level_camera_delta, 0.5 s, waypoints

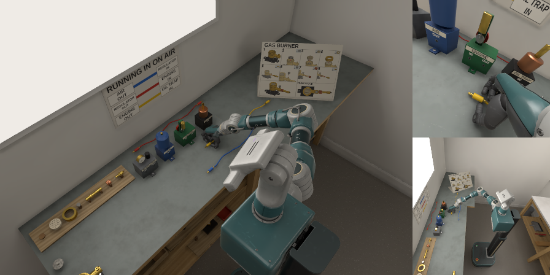R -16 1232 979, -17 97 -17, -73 0 69, 13, tips 18 27 106, 17 66 107, 6 43 73, -10 41 65, -21 39 59. Base. Camera 1227, -2 77 64, 100 3 0

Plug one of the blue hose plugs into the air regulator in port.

R514450483500500500501t500500501i500501500m500500501r500500501l500500501 B500500500
